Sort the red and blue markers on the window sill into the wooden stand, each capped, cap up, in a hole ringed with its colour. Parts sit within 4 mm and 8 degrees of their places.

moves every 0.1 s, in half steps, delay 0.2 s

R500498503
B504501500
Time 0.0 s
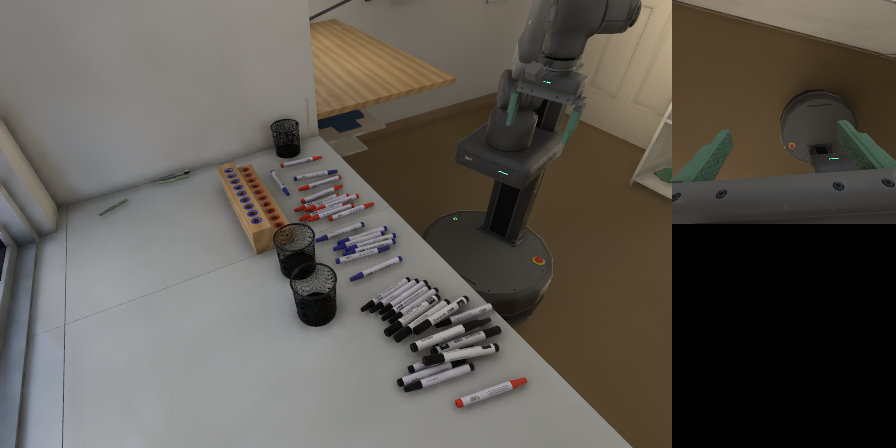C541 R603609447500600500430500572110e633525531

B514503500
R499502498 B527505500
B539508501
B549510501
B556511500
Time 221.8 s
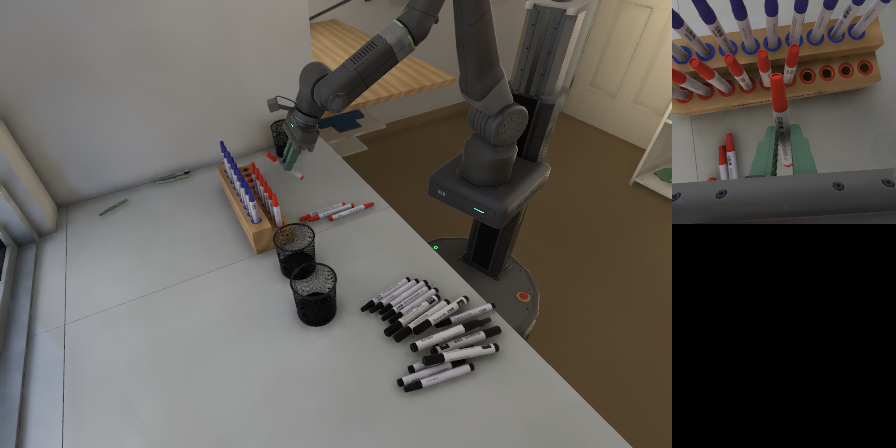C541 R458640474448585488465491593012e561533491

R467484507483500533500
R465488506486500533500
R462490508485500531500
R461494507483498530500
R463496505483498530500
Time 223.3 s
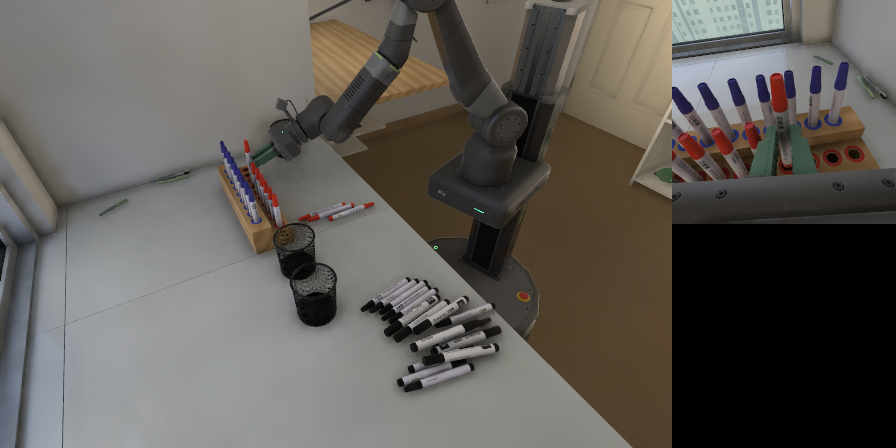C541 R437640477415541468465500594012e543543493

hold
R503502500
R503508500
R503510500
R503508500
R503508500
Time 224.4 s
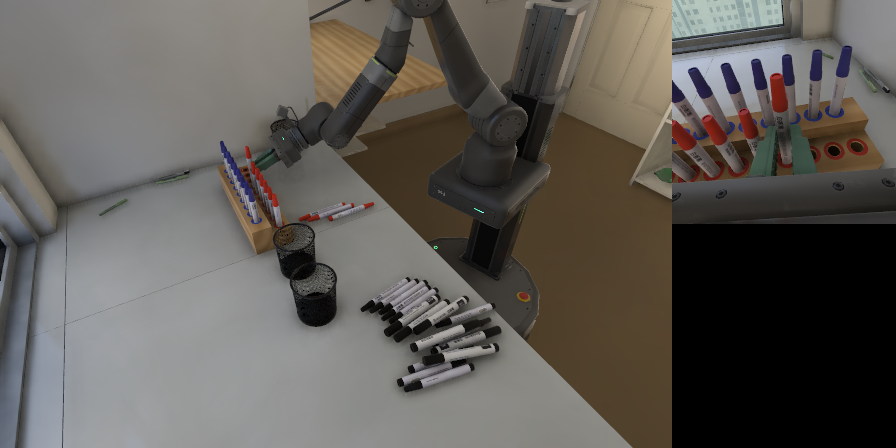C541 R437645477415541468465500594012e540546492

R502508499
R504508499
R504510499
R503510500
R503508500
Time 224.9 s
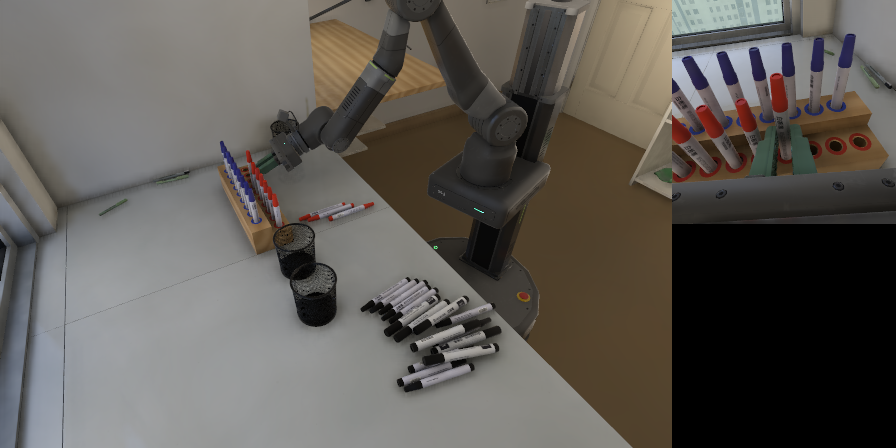C541 R437648477415541468465501594012e538547491

R503508500
R503508500
R503508500
R503506500
hold
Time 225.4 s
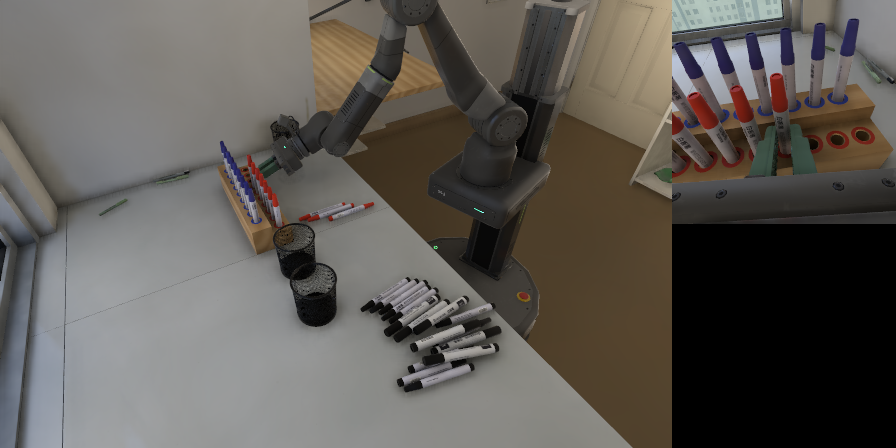C541 R437652477415541468465500594012e536549491

hold
R503498500
hold
R503498500500500500510
R503498500500500500508
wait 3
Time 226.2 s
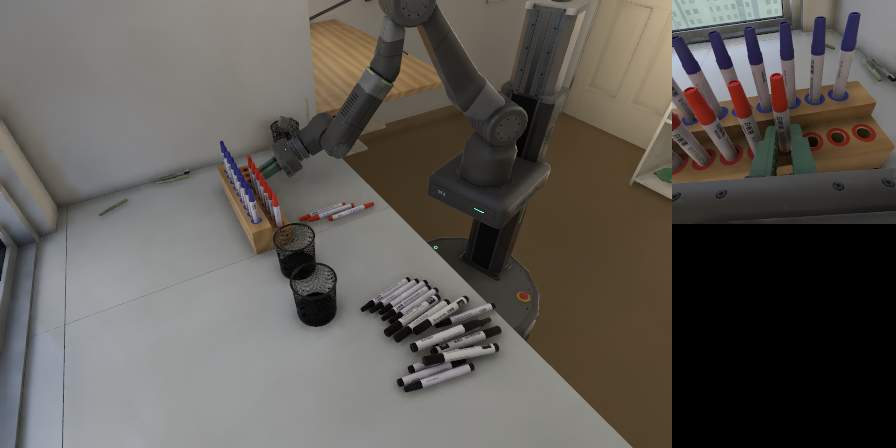C541 R437652477415541468465501594020e535549491

hold
hold
hold
R514486504
R529476510498502501500
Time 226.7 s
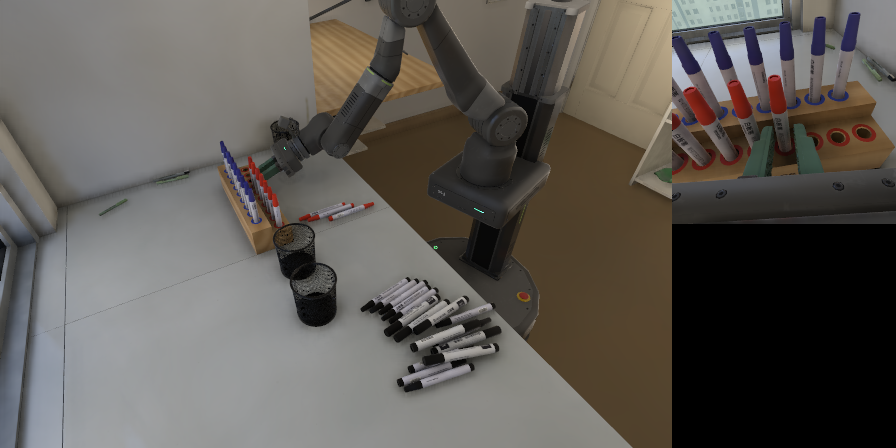C541 R437652477415541468465501594020e535549491

R543474508489506496500
R549478503475512489500
R550484500466518484500
R549492496462522483500
R547496494462524483500
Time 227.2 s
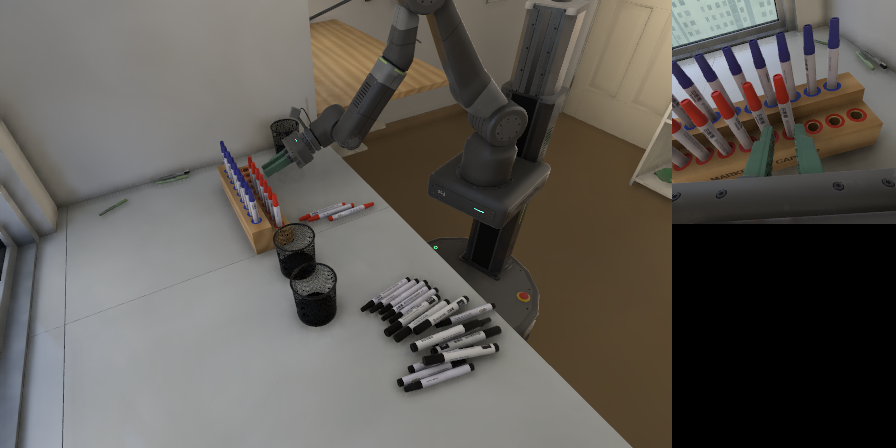C541 R448647478415542468474518595020e544542492

R545496494462522483500
R542498494460522481500
R542498494460522481500
R543498492462522483500
R543500492462524483500
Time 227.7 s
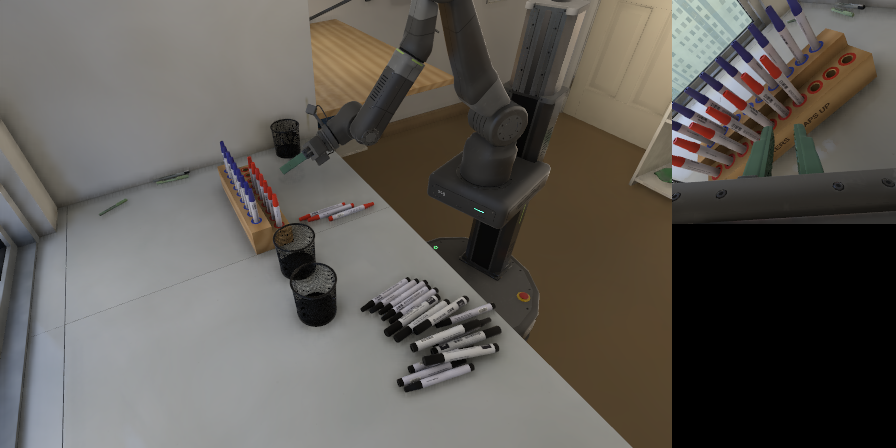C541 R460646476416545471501555583020e552538490

R540502492462524483500
R540500492462522483500
R542500494462522483500
R540502492463524484500
R540502492463524484500
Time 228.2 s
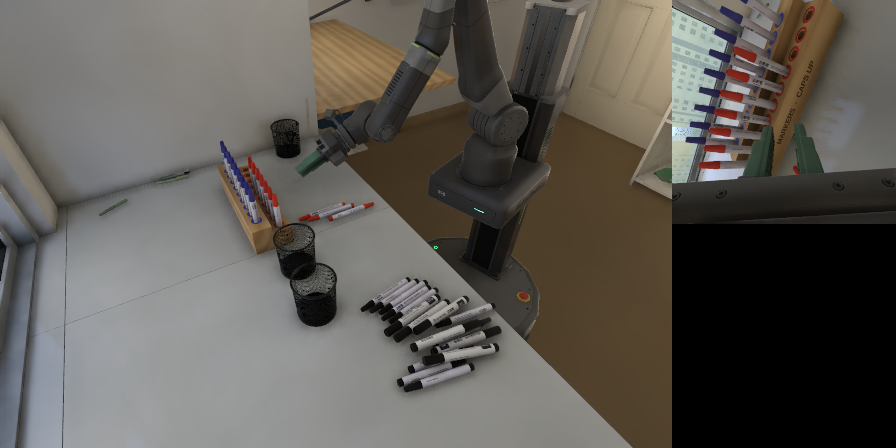C541 R471647474417549472528579554020e559534489

R539502490462524483500
R539502493462524483500
R538502492462524483500
R539504490462526483500
R539504490463526484500
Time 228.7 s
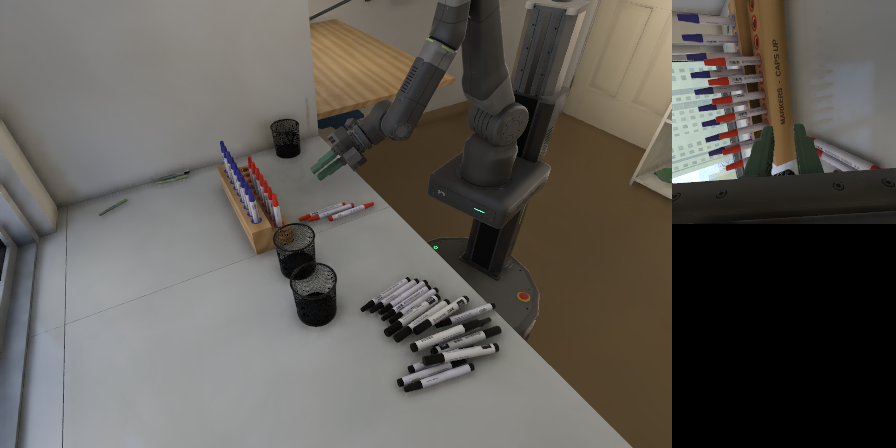C541 R481648472419552473550585514020e566532488

R540506492463524484500
R539506493462524483500
R538504492463526481500
R539504490463526481500
R536506490465526483500
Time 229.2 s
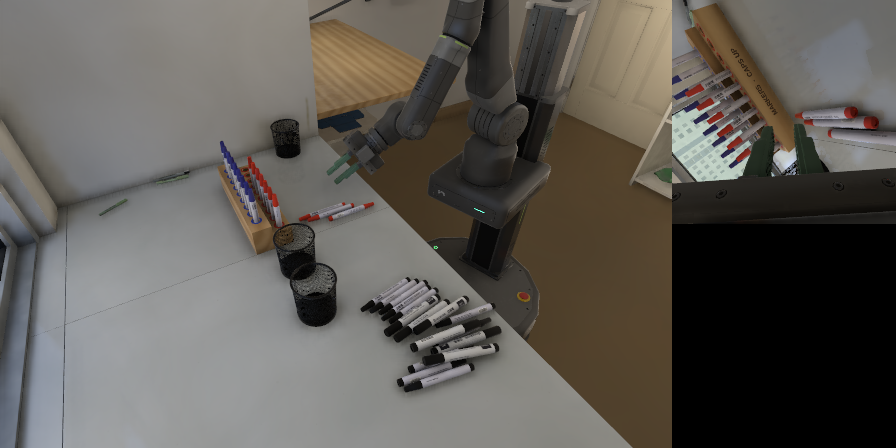C541 R492649470421556473562573470020e572529488

R536506490465526483500
R536508490465526483500
R536508490465526483500
R536510490463526481500
R536510490465528480500
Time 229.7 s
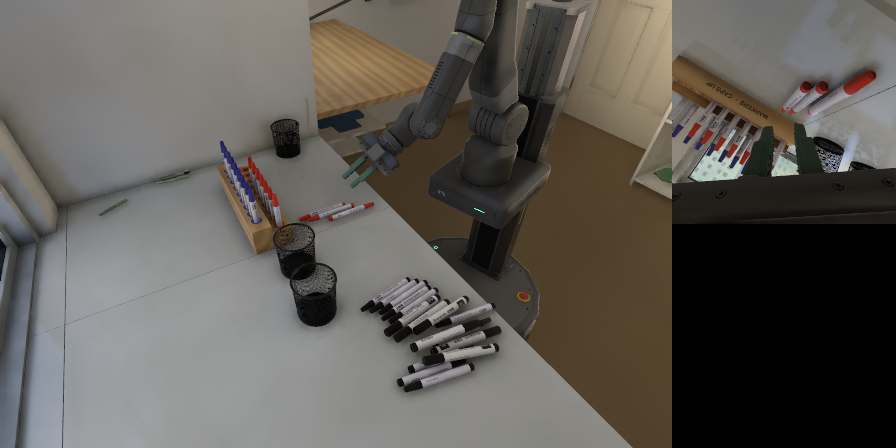C541 R502651467424559473559545433020e577528487

R536512490466528482500
R533514490466528482500
R529516491472524482500
R522516492477520485500
R512516492484516487500
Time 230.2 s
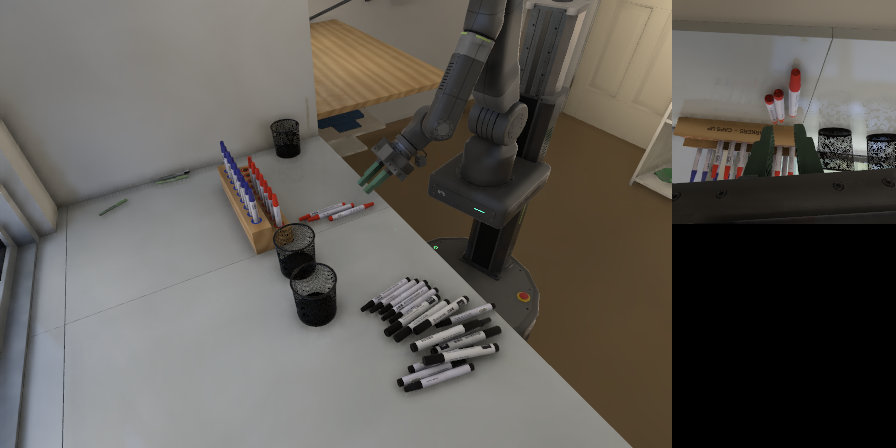C541 R511655464428564473543510410020e580528486

R505516493492510491500
R500512497496504495500
R500508500
hold
hold
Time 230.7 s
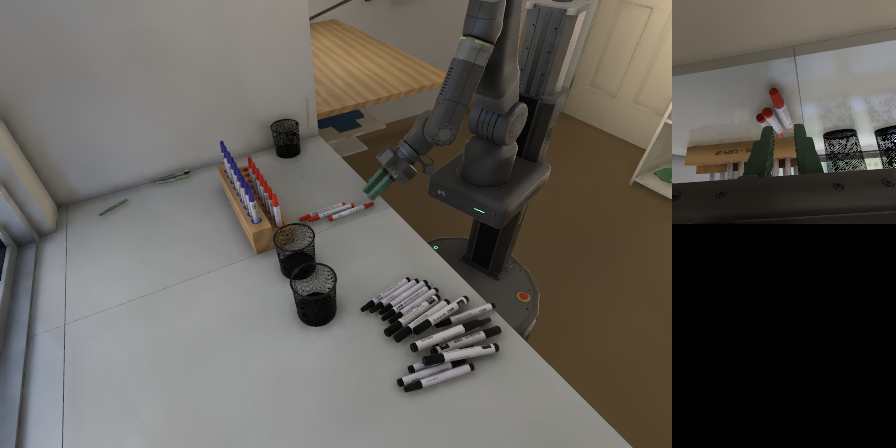C541 R513659463430567473535500407020e577529482

hold
hold
hold
R498500501
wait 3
R497510500
R492522499
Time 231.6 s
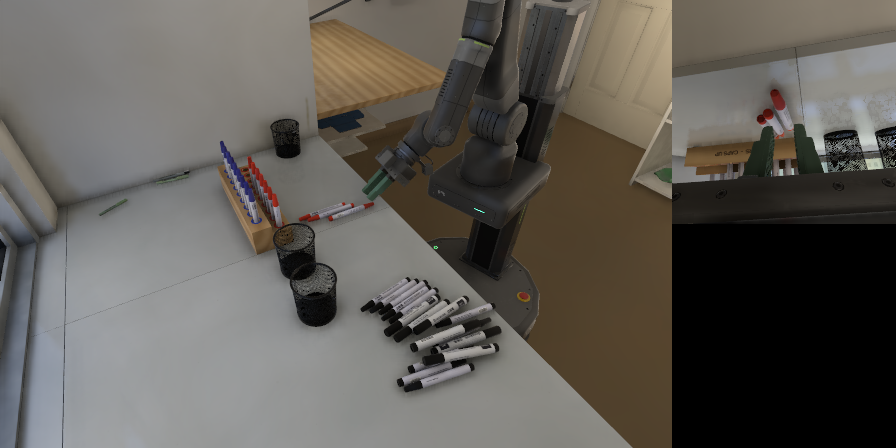C541 R513659463430567473536500407020e577529482

R490530501
R492528499
R494524500
R497518500
R500510500
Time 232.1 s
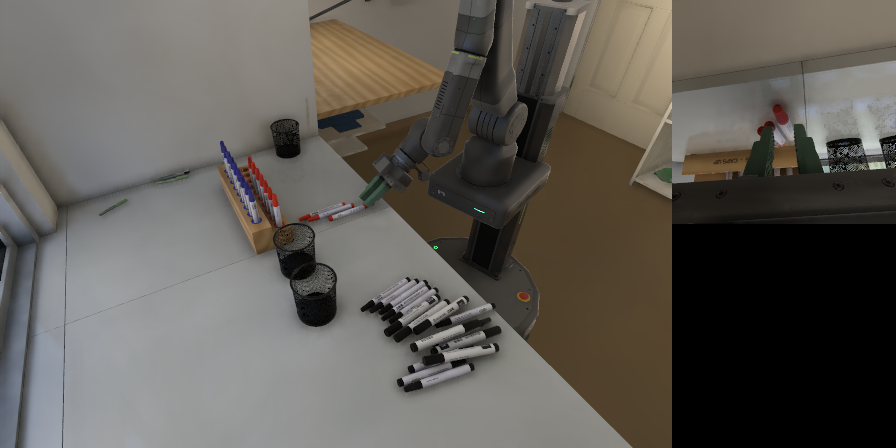C541 R510666463430567473536500407020e567535474

R501504502
hold
hold
R500500500500502500488
hold
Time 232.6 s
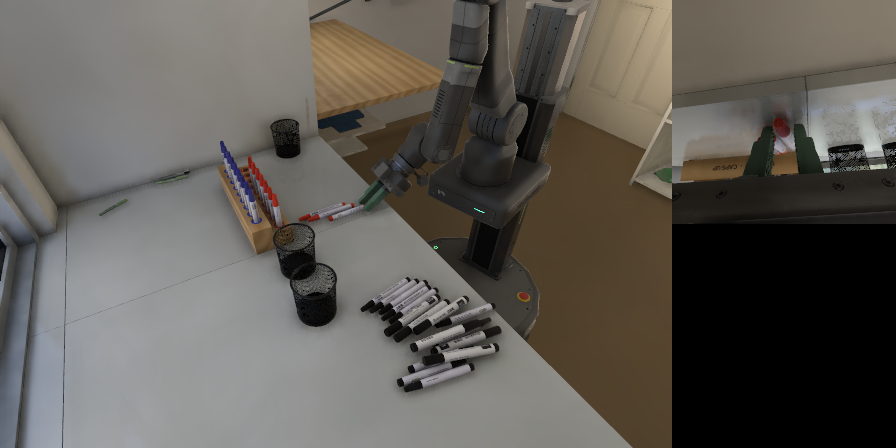C541 R510668463430567473536500407020e565536472

hold
hold
R503498500
R505498496
R505500490
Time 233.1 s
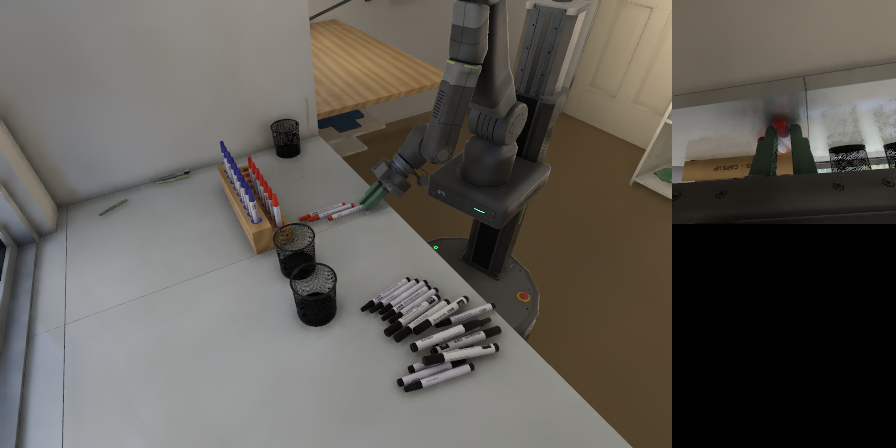C541 R510668463430567474535500406013e565536472

R507500489
R506498492500498500510
R503498497500498500507
R500500500500500500500
hold
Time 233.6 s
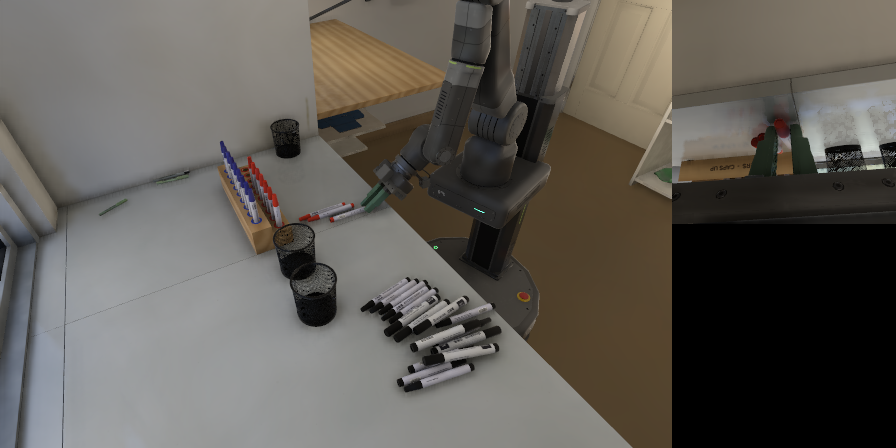C541 R511668460430567474535500407013e567536471

hold
R492498496
R482498491
R474498488
R471498485
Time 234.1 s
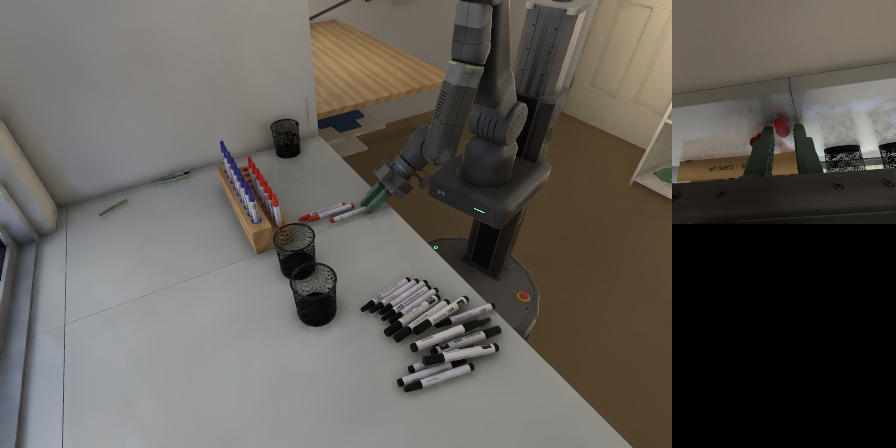C541 R510668460430567474535500406020e566536471

R481500490
R490500495
hold
hold
R501498502500500500480
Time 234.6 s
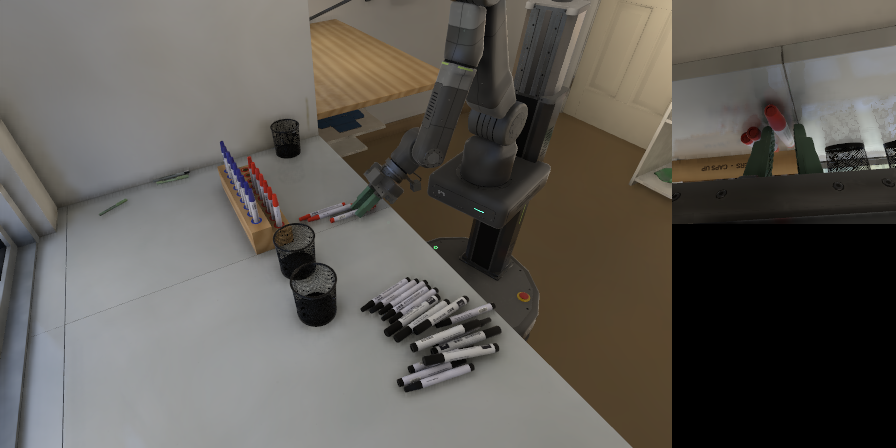C541 R504668457430567474535500406020e565537471

hold
hold
R500500500
hold
hold
R501486502
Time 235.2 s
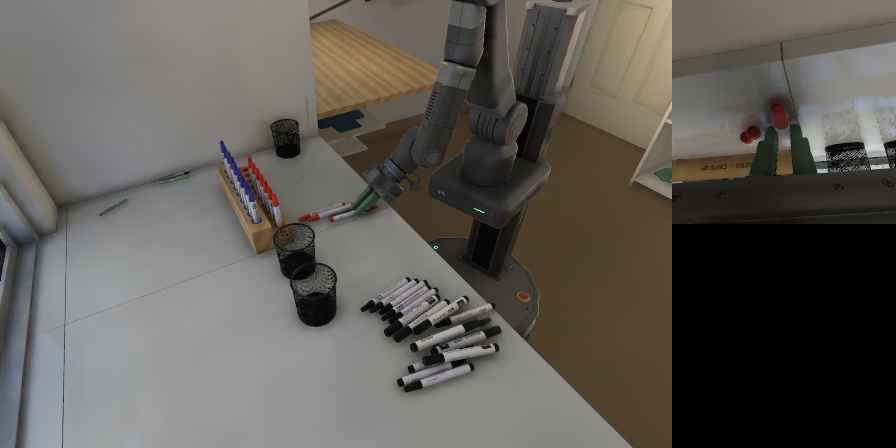C541 R504668457430567474535500406012e565537471

R500470503501498502500
R491456511508492506500
R480450520516482513500
R469454526526474515500
R462464529534472516500
R459472529537470516500
